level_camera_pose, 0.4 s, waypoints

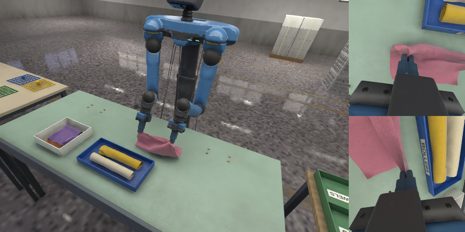R -159 711 812, -20 92 -34, -48 -40 -78, 3. L 41 694 717, -21 90 -37, -88 -1 47, 3. Base. Camera 824, 5 58 81, 100 -8 0
R460678453480592466452460422003 L510673429479590463412499547003 B500500500

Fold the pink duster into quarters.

R457672446475588460454453425006 L506667422476587457412499547005
